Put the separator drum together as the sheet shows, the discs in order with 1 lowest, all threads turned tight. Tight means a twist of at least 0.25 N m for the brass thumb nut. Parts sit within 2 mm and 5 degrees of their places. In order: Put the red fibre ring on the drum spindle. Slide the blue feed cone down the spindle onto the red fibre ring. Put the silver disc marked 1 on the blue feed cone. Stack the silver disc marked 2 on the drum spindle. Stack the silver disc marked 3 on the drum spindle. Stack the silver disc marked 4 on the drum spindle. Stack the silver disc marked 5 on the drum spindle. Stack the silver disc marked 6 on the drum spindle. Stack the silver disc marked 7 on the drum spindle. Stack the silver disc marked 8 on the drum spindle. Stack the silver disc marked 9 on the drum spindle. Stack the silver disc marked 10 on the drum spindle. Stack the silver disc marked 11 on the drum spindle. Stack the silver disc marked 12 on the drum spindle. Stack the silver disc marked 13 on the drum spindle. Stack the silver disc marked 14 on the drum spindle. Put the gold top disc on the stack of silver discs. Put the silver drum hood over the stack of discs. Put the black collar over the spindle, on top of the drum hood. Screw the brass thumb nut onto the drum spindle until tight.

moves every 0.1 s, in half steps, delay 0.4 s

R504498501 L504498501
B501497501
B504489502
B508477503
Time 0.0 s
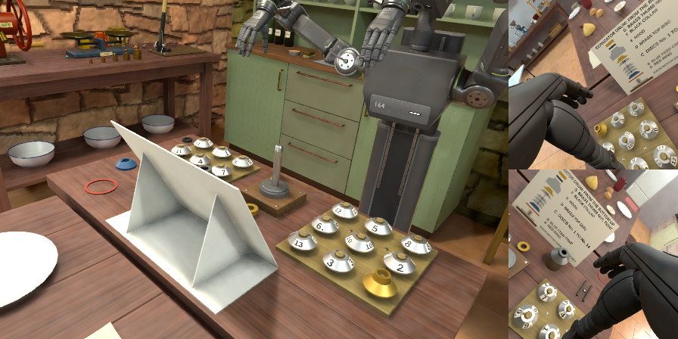C527 R506546543500600500441500419080t513490603i518589604m503590605r489590602l476588586e537525632 L572534474500600500559500581080t513510603i518411604m503410605r489410602l476412586e662492489

B511466505
B514457507
L493500505 B517450508
B519445508
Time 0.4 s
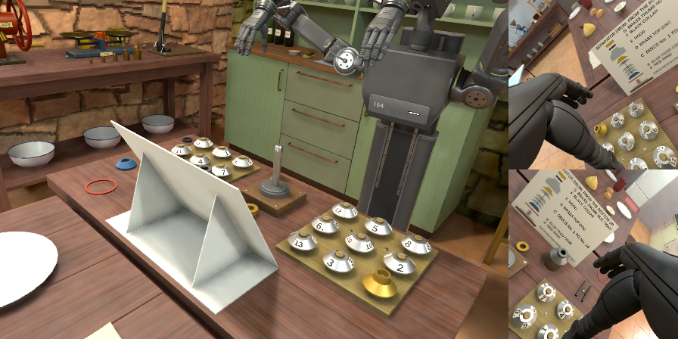C527 R503545544499600501441500419080t513490603i518589604m503590605r489590602l476588586e531525633 L569534475500600500559500581080t513510603i518411604m503410605r489410602l476412586e658492490

B519443509
B519444509
B518447509
B517452508
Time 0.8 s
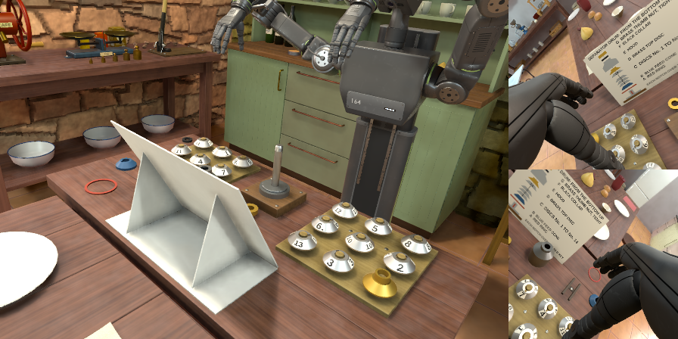C527 R481546548500600500443500418080t513490603i518589604m503590605r489590602l476588586e509525637 L549534480500600500557500582080t513510603i518411604m503410605r489410602l476412586e638492497

B514459506
B510468505
B507479503
B503491502
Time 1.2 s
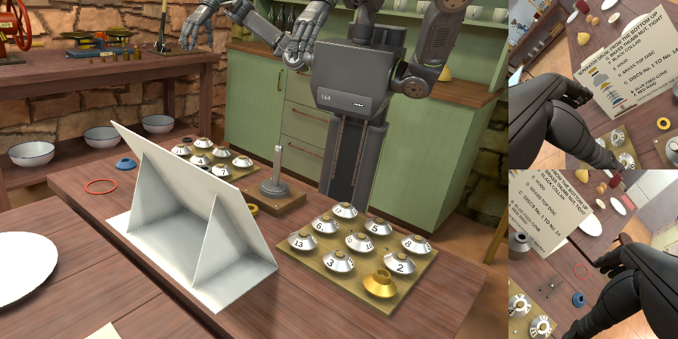C527 R458546551500600500445500416080t513490603i518589604m503590605r489590602l476588586e484525640 L527534485500600500555500584080t513510603i518411604m503410605r489410602l476412586e618492504

R508496499
hold
hold
hold
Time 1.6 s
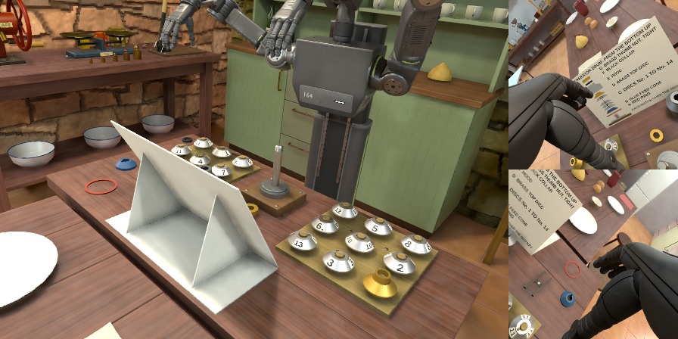C527 R448546552500600500446500416080t513490603i518589604m503590605r489590602l476588586e474524642 L518534487501600500554500584080t513510603i518411604m503410605r489410602l476412586e609492507

hold
hold
hold
hold
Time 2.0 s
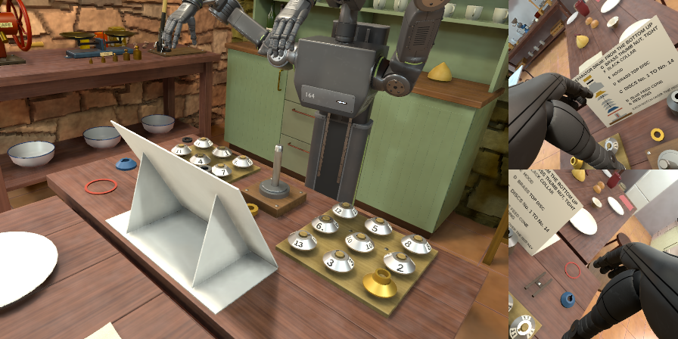C527 R449546552500600500446500416080t513490603i518589604m503590605r489590602l476588586e474525642 L519534487500600500554500584080t513510603i518411604m503410605r489410602l476412586e608492507

hold
hold
hold
Rm500497500
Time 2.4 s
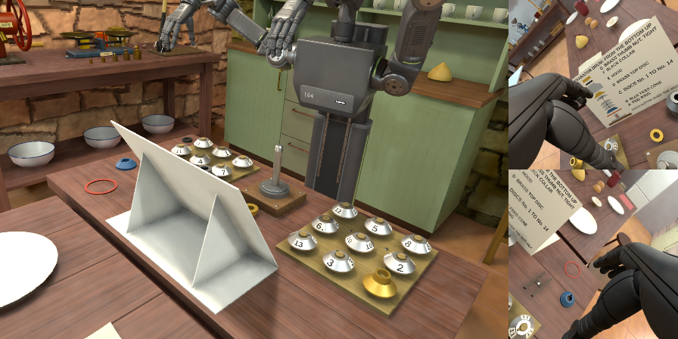C527 R449546551500600500446500416080t513490603i518589604m503590605r489590602l476588586e474525642 L519534486500600500554500584080t513510603i518411604m503410605r489410602l476412586e608492507

Ri498500500m500480498r500487501l500496502
Ri496500500m501457483r500463494l502476506
Ri496500500m502453463r502448471l505451493
Ri497500500m501471463r502459456l506451469
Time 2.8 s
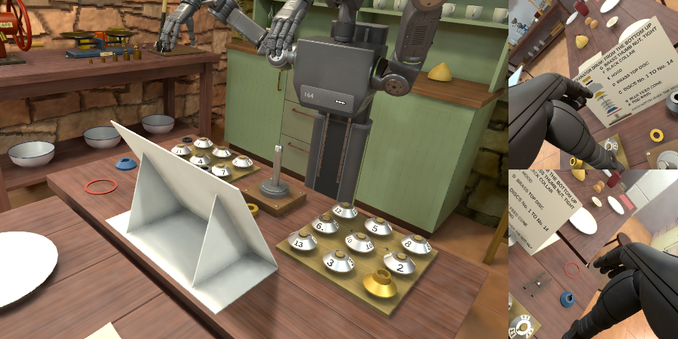C527 R449546552500600500446500416080t513490603i518589604m503589605r489590602l476588586e474525642 L519534487500600500554500584080t513510603i518411604m503410605r489410602l476412586e608492507

Rm501489477r502483464l504472462
Rr501497483l501493472
Rm500499496
Rr500500496
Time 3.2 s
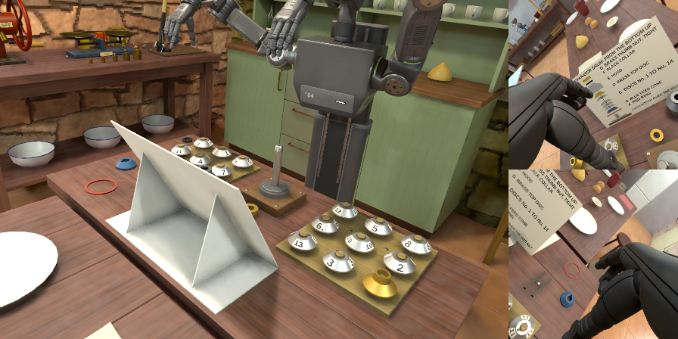C527 R449546552500600500446500416061t513490603i514589604m505539573r491536576l481539579e474525642 L519534487500600500554500584080t513510603i518411604m503410605r489410602l476412586e608492507

R504498499498502498500l500501498
R506498497493506491500r500500498l500500499
R507498491482512478500r500500499l500500499e496510503
R509498482472522462500e495518507
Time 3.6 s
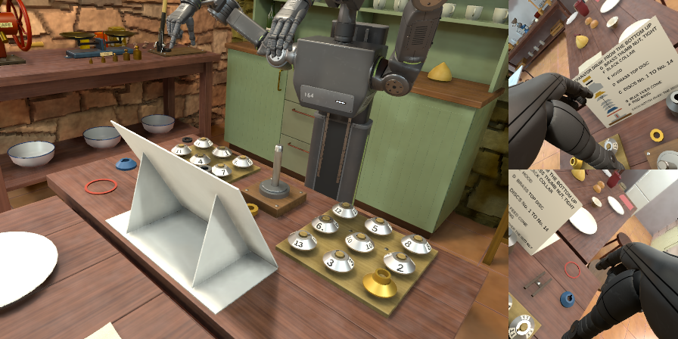C527 R449546551500600500446500416060t513489603i513589604m505537563r492534558l482532552e474525642 L519534487500600500554500584080t513510603i518411604m503410605r489410602l476412586e608492507

R510494474461532443500e491526505
R509486464450542425500e489536510
R503474457439550404500e485546510
R493462453431558383500e483554509
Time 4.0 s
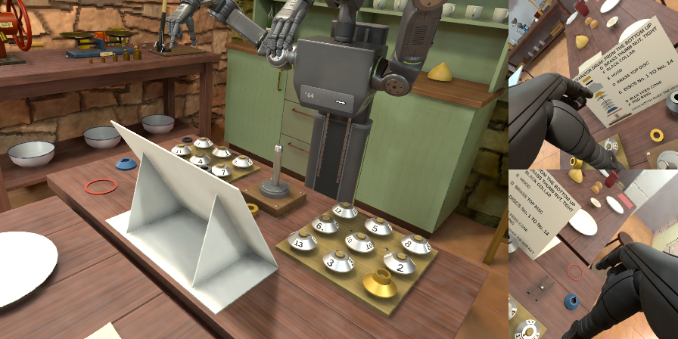C527 R450546550509599493442499419061t513489603i513589604m505537563r492534556l482532550e473526642 L519534487500600500554500584080t513510603i518411604m503410605r489410602l476412586e608492507

R479448453428566361500e481562507
R458436454427568339500e478570501
R433430458425568319500e477572495
R401432465427566301500e474576486
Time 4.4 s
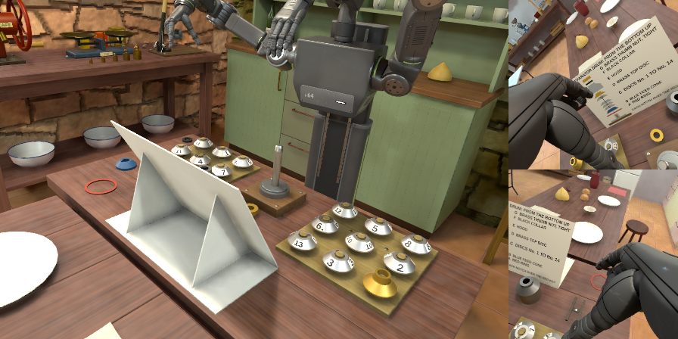C527 R451543542546578458425509435061t513489603i513589604m505537563r492534556l482532550e471532644 L519534487500600500554500584080t513510603i518411604m503410605r489410602l476412586e608492507

R368446474428562282500e470580476
R343470480427554266500e469580468
R326506485428544254500e469578458
R321550481427534248500e470574448 Le496500501
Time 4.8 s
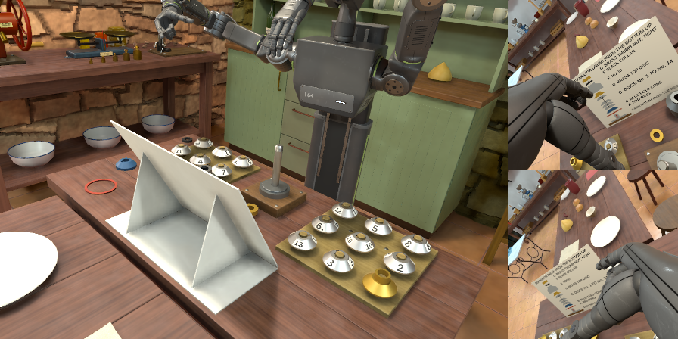C527 R440528533554485417440562450061t513489603i513589604m505537563r492534556l482532550e468543644 L519534487500600500554500584080t513510603i518411604m503410605r489410602l476412586e608492507

R328594474424526245500e470570440
R350632460422522247500
R380662446423520251500
R417680434424522261500
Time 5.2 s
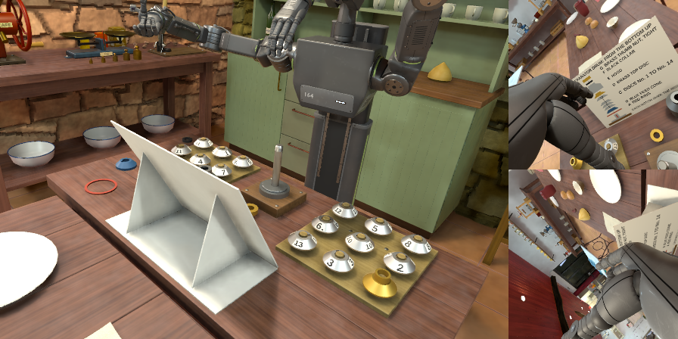C527 R414526531480433429512570430061t513489603i513589604m505537563r492534556l482532550e463556638 L519534487500600500554500584080t513510603i518411604m503410605r489410602l476412586e609492507

R454684424426524271500e479528416
R489680419432530284500e480520412
R515664417439536299500e485510413
R536646421447542318500e487504415
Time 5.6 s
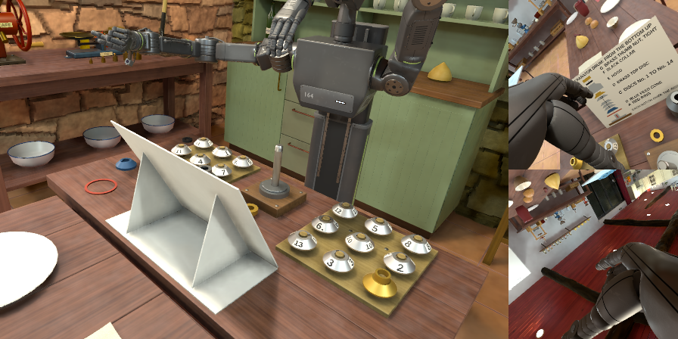C527 R388554524410504457541472413061t513489603i513589604m505537563r492534556l482532550e459564627 L519534487500600500554500584080t513510603i518411604m503410605r489410602l476412586e609492507

R549624428456548335500e492498422
R557604435464550356500e495494428
R558584444472550375500e495490430
R554566455480548394500e499490441
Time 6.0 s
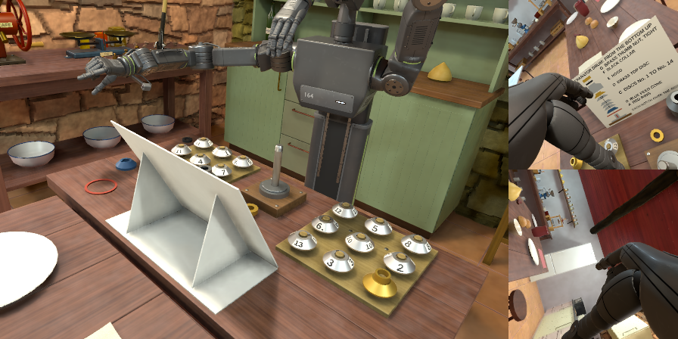C527 R389580513441568457478435427061t513489603i513589604m505537563r492534556l482532550e456567614 L519534486500600500554500584080t513510603i518411604m503410605r489410602l476412586e609492507

R547550466486544411500e501486451
R540536473491538431500e502488459
R531524481494530448500e501488467
R522514488497520466500
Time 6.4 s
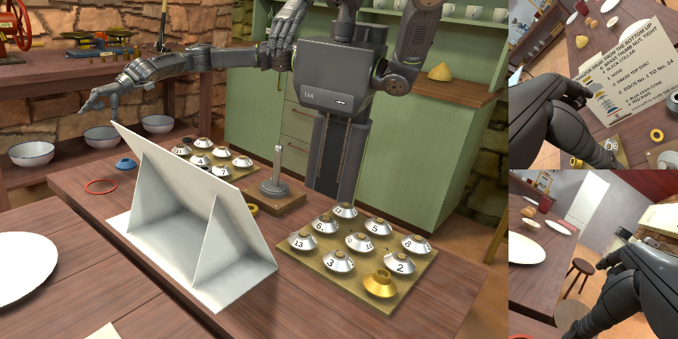C527 R399596503489587452421463451061t513489603i513589604m505537563r492534556l482532550e455566603 L519534486500600500554500584080t513510603i518411604m503410605r489410602l476412586e609492507

R513506494
hold
hold
hold
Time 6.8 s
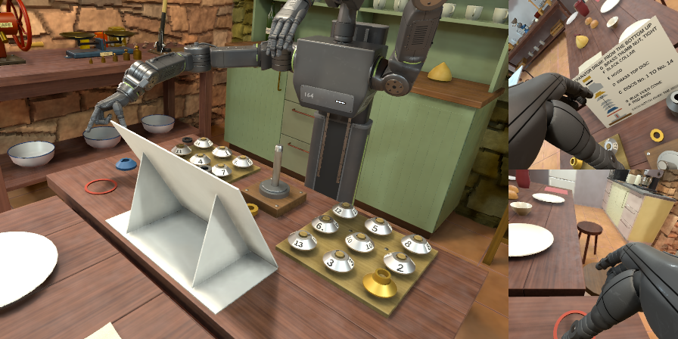C527 R405601499509585448405491469061t513489603i513589604m505537563r492534556l482532550e455564598 L519534486500600500554500584080t513510603i518411604m503410605r489410602l476412586e609492507

hold
hold
R504496501
R506496501
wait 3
R503514504t500504501i500496501 L521510491503502506500
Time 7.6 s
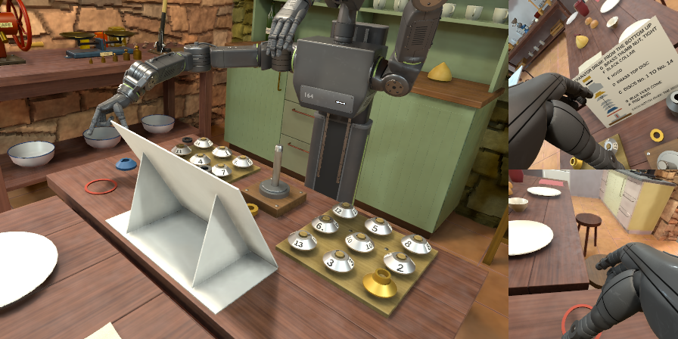C527 R405602499510585448405493470061t513489603i513589604m505537563r492534556l482532550e455564598 L519534487500600500554500584080t513510603i518411604m503410605r489410602l476412586e609492507

R503534506t500508501i500491500 L539522480507504509500
R503560506t500511496i500488494 L564536466510506513500
R503576506t500513490i500486487 L582546457510506515500
R501592508t500512487i500489488 L595556449513506516500e613556432
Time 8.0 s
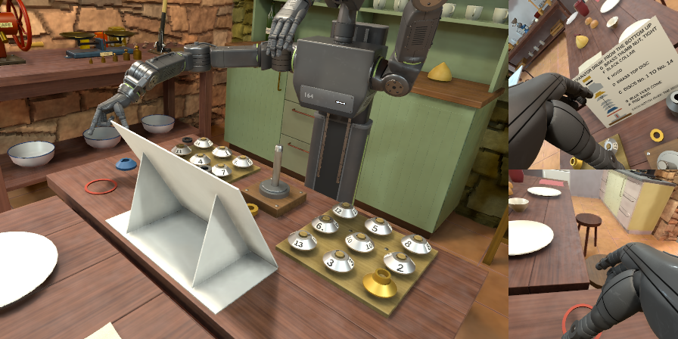C527 R405602499510585448405493470059t513490603i513588604m505537563r492534556l482532550e455564598 L519535486500600500554500584080t513510603i518411604m503410605r489410602l476412586e609493507

R502602510t500510490i500490493 L605564445513506516500
R500602510t501511495i501490498 L609568443513506516500
R501594508500502500500t501510498i501490500 L612570442512506514500
R501580508t501511499i501495500 L612570442512506514500e625604456
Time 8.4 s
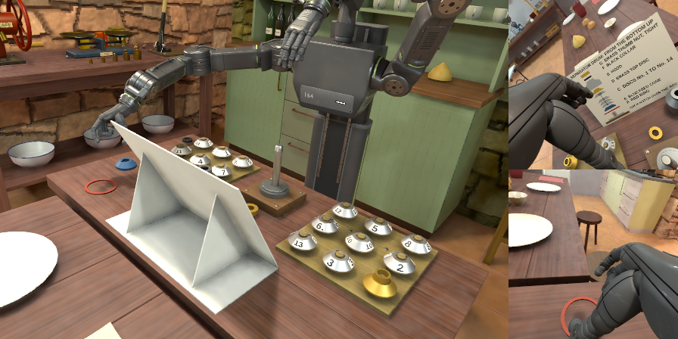C527 R405613500510585448405493470034t513506596i513570594m505537563r492534556l482532550e456568598 L530541480492600506556499583080t513510603i518411604m503410605r489410602l476412586e623497499

R501562508t501508500i501495500 L612570442512506514500e620614467
R503540506t499499500i500497499m500500499 L612570440510506515500e617618482
Rt500503498i502489496m500500498r500500498l501501498 L612570440510506515500e609616497
Rt500498500i500498500m501500500r500499500l501500500 L612570440510506515500
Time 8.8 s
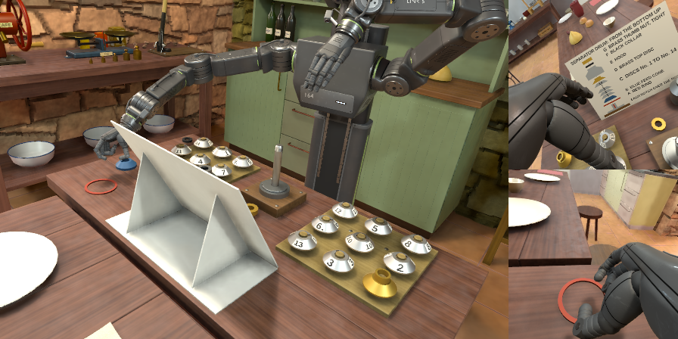C527 R405628501510585448405493471016t514519591i514559592m505537563r492534556l482532550e457574596 L546552471484598513559499580080t513510603i518411604m503410605r489410602l476412586e644511490

Rt501502500m500500501r500500501 L612570442512506514500
Rt500503499i500499500m500500501r500500501 L612572442512506514500
Rt501511496i502490495m500500498r500500498l500500498 L610570440510506515500
Rt500501500i500499500m500501500r500500499l500501500 L603566446510506515500
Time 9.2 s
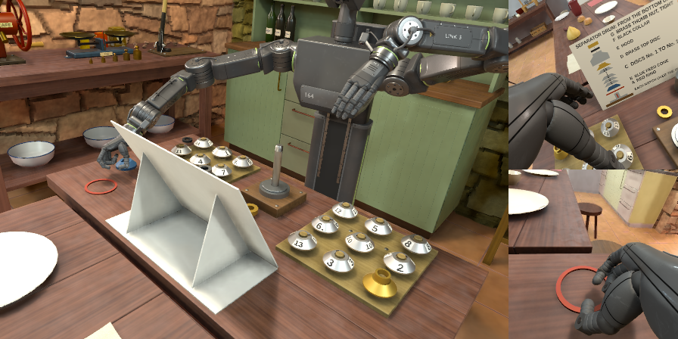C527 R405633501510585448405493471009t514522590i515551590m505536561r492534555l482533549e458577595 L563563461476595520562499578080t513510603i518411604m503410605r489410602l476412586e662529488

Ri499505502m500500501r500500501 L595560449510506515500
Rm500500501r500500501l500500501 L581550459510506515500
L564540468510506513500
L541526479507504509500
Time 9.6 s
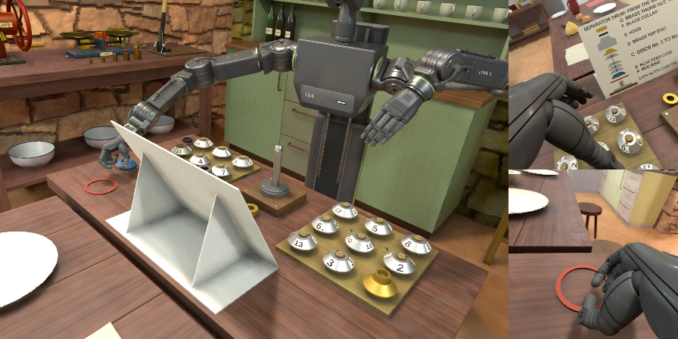C527 R405633501510585448405493471001t515528588i516548589m505537561r492534554l482533549e458577595 L580574452469591527565499576080t513510603i518411604m503410605r489410602l476412586e675546493

L522512488
hold
hold
hold
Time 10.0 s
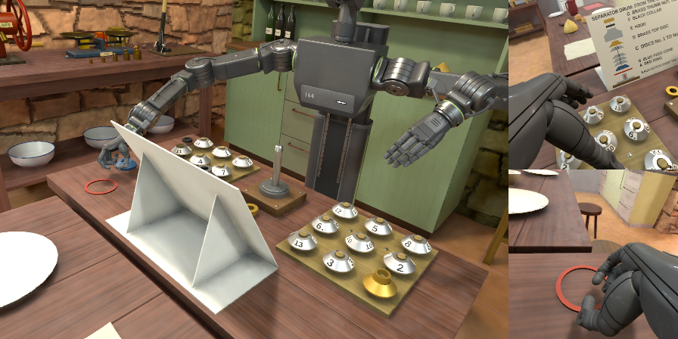C527 R405633501510585448405493471009t514524590i515555592m505537562r492534555l482533550e458577595 L591581446464587533567500574080t513510603i518411604m503410605r489410602l476412586e679553497

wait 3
R500500502 L501498504
hold
L501498504
hold
R500498502
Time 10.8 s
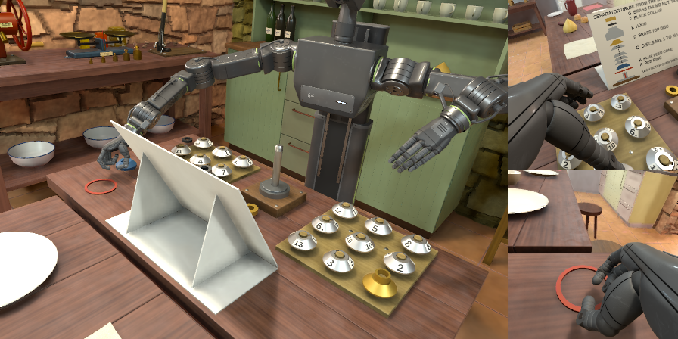C527 R405634501510585448405493471009t514524590i515555592m505537562r492534555l482533550e458577595 L592581445463587534568500574080t513510603i518411604m503410605r489410602l476412586e679554497

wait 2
R503510495
R506524487
R508538485
R508546487
R507548491e512520470
R504544497
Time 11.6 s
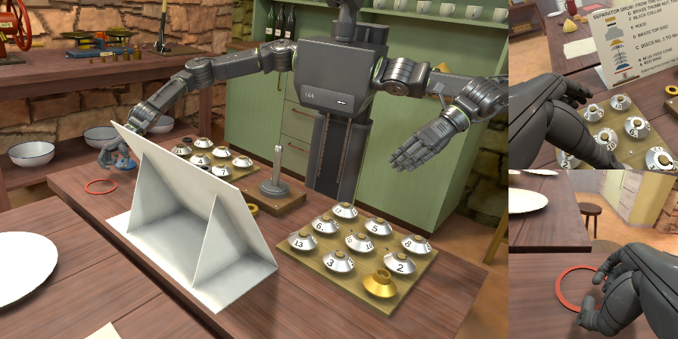C527 R405634501510585448405493471009t514524590i515555592m505537562r492534555l482533550e458578593 L592581446463587534568500574080t513510603i518411604m503410605r489410602l476412586e680554497

R502528500
hold
hold
hold
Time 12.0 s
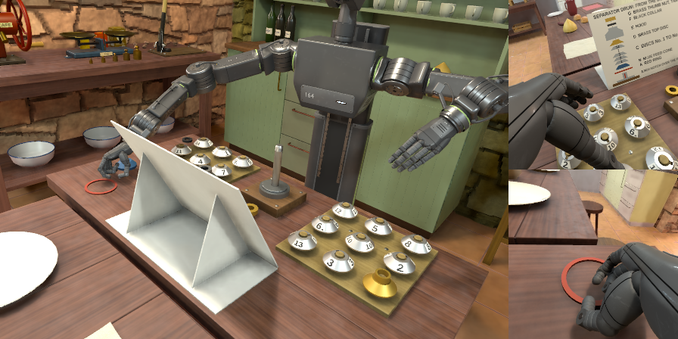C527 R406642499510585448405493471009t514524590i515555592m505537562r492534555l482533550e460581589 L592581446463587534568500574080t513510603i518411604m503410605r489410602l476412586e680554497

hold
R502502502t500502500i500497500
Rt500505500i500495500
R503502504
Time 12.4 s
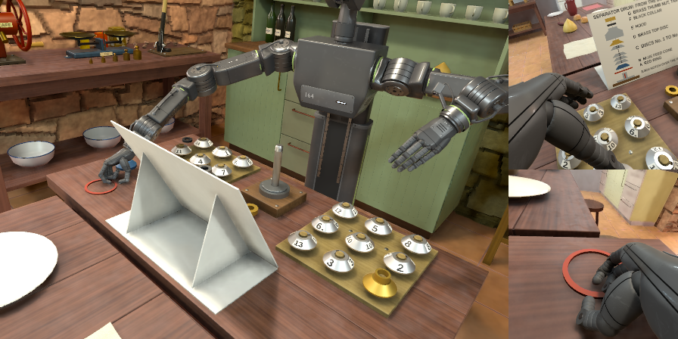C527 R406644499510585448405493471009t514524590i515555592m505537562r492534555l482533550e460582588 L592581446463587534568500574080t513510603i518411604m503410605r489410602l476412586e680554497

R503500504i501495500
R503500504500498500500i501495500
R502500502i501495500
Rt500502500i501495499
Rt500503500i500495499
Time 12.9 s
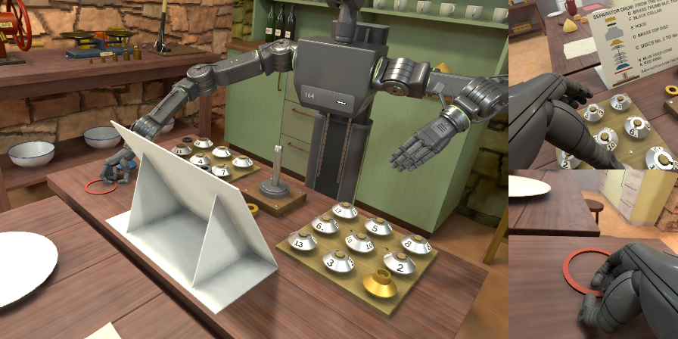C527 R406644499510585448405493471002t515529590i515550592m505536562r492533555l482533550e460582588 L592581446463587534568500574080t513510603i518411604m503410605r489410602l476412586e680554497

Rt500504501
R500498502t500501499i500498499
R500492502t500502498i501497497m500500498r500500498l500500498
R500484502m500500497
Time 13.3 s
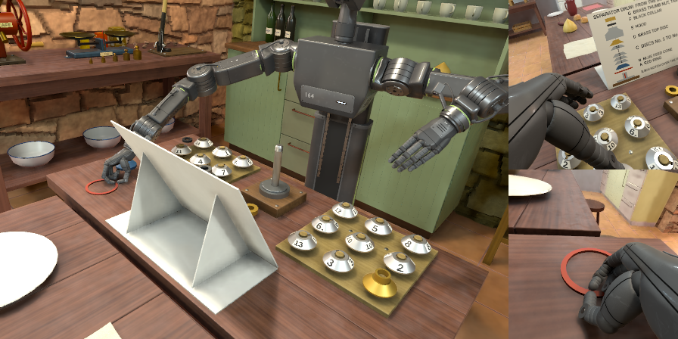C527 R406644499510585448405493470000t515530591i516545592m505536562r492533555l482533550e460582588 L592581446463587534568500574080t513510603i518411604m503410605r489410602l476412586e679554497

R502470502t501504498i501496498r500500497
R502456502t500504499m500500497l501500498
R500442502t500503499i500497499r500500498
R502428502r500501499l500501499
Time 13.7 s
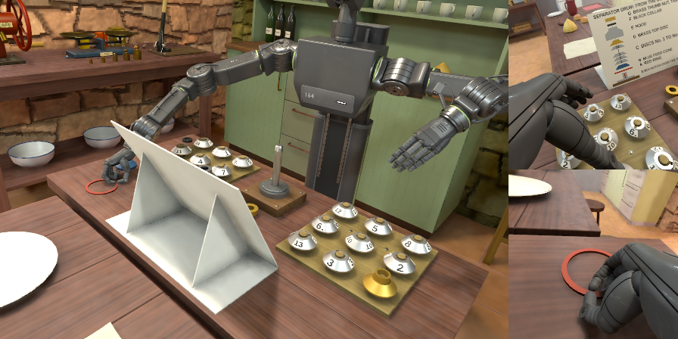C527 R406643499510585448405493470000t515530590i516544591m505537560r492533554l482533548e460581589 L592581445463587534568500574080t513510603i518411604m503410605r489410602l476412586e679554497

R502418502r500501499l500501499
R502414502
R502434502
hold
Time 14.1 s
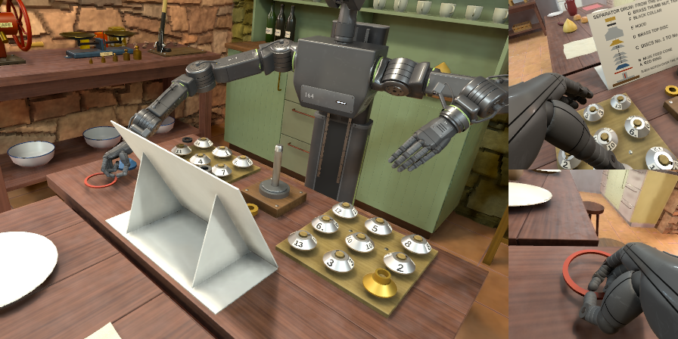C527 R406634499510585448405493470000t514530591i516544592m505537558r492534551l482533547e459578592 L592581446463587534568500574080t513510603i518411604m503410605r489410602l476412586e680554497

hold
hold
hold
hold
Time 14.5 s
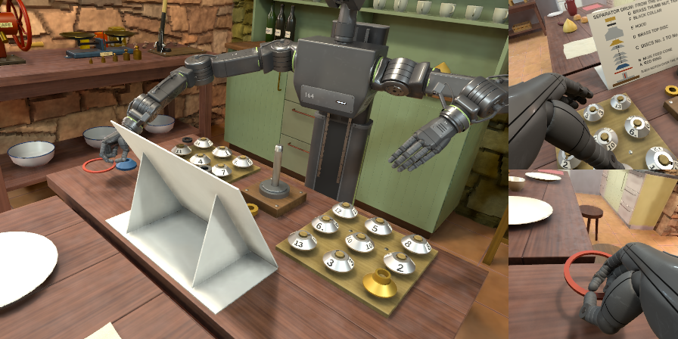C527 R406625499510585448405493470000t514530591i516544592m505537558r492534551l482534546e457574595 L592581446463587534568500574080t513510603i518411604m503410605r489410602l476412586e680554497

R521492503500484500500
R543486503500468498500e495484519
R569476503500454498500e492478530
R589470502499450496500e493476533
R608464502501448496500
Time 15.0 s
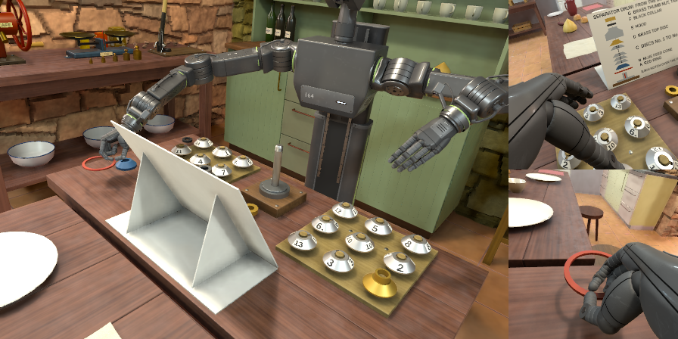C527 R407625499511585448405493469000t514530591i516544592m505537558r492534551l482534546e457573595 L592581446463587534568500574080t513510603i518411604m503410605r489410602l476412586e680554497

R620460502501446494500
R628456502501444494500
R632454502501444494500t501504498m500500499
R634452502501444494500i501496498r500501499
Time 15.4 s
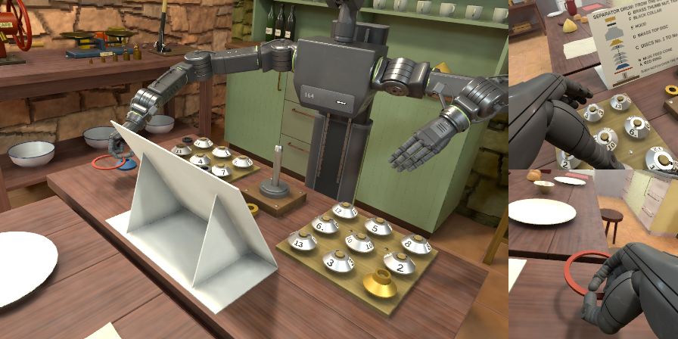C527 R417622499523585452414494449000t514530591i516544592m505537558r492534551l482534546e456570601 L592581446463587534568500574080t513510603i518411604m503410605r489410602l476412586e680554497

R634452502501444496500l500500499
R634452502501444496500m500500499
R634452502501444494500
R634452502501444494500e499494482
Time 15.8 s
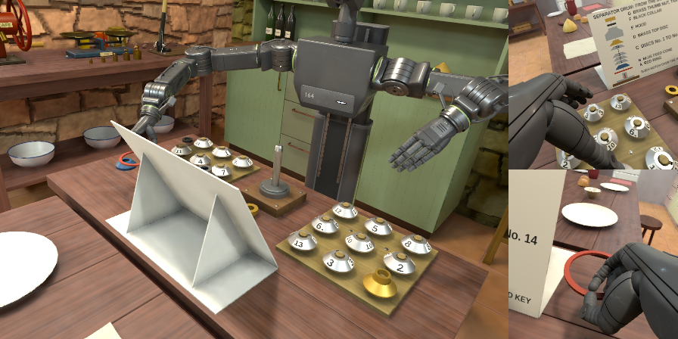C527 R437615499537584461432497427000t515530591i516544592m505537557r492534551l482534546e456568605 L592581446463587534568500574080t513510603i518411604m503410605r489410602l476412586e679554497

R634454502501444494500e499490478
R634454502501444494500
R634454502501444494500
R636454501503446495500
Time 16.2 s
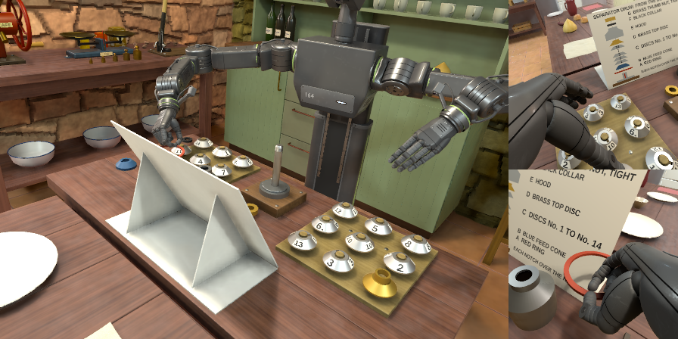C527 R457608499549584475456499410000t515530591i516544592m505537556r492535550l482534545e455567605 L592581446463587534568500574080t513510603i518411604m503410605r489410602l476412586e679554497

R636456501501446496500
R636458501501446496500
R638460501501444494500
R638466501501444494500
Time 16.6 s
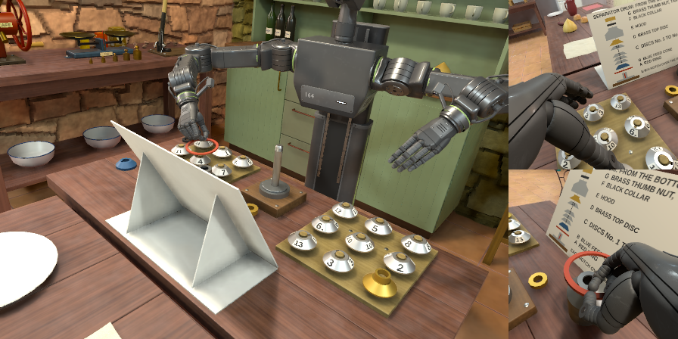C527 R478601499556582491483500401000t515530591i516544592m506537556r492535550l482534545e455566601 L592581446463587534568500574080t513510603i518411604m503410605r489410602l476412586e679554497

R636474501503446493500e517502416
R620492502501446496500
R597514501501450496500
R563552502501462496500 L501498504
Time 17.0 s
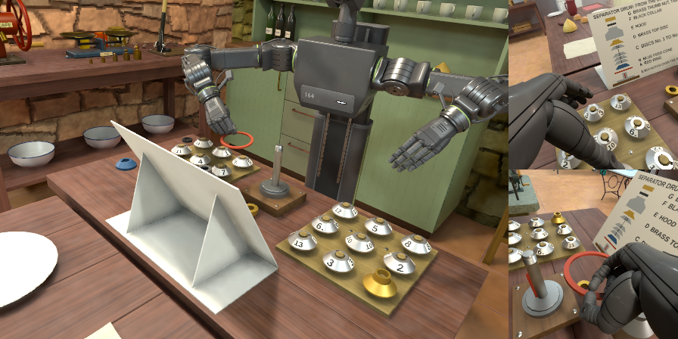C527 R502594500558581511516502401000t515530591i516544592m506537556r492535550l482534545e456566590 L592581446463587534568500574080t513510603i518411604m503410605r489410602l476412586e679554497

R535586501i500497499
R512612502
R503626504m500500501l500500501e514556498
R501632504i501497498e514556502
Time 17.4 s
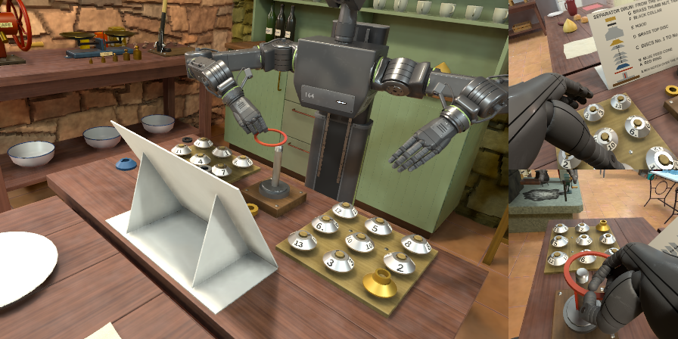C527 R518594500555580526540502408000t515530591i516544592m506537556r492535550l482534545e460569579 L592581445463587534568500574080t513510603i518411604m503410605r489410602l476412586e680554497

R501626504e516554500
R501592504
R501554504t500503499i501496497
hold
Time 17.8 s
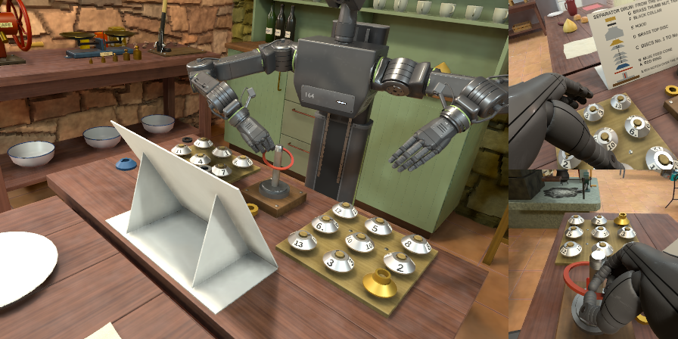C527 R520611500554579530546502411000t515530590i516545593m506537556r492535550l482534546e462577577 L592581446463587534568500574080t513510603i518411604m503410605r489410602l476412586e680554497

Rt500502499i500496497
hold
R500498502
Rt500503499
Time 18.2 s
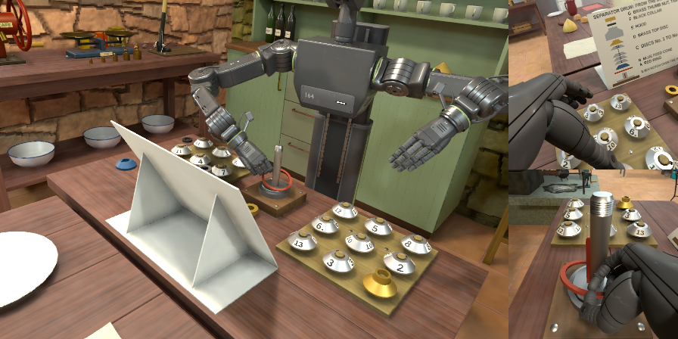C527 R520625500554579530546502411000t515530590i516545593m506537557r492535550l482534546e464583578 L592581446463587534568500574080t513510603i518411604m503410605r489410602l476412586e680554497

hold
hold
R496498503
hold
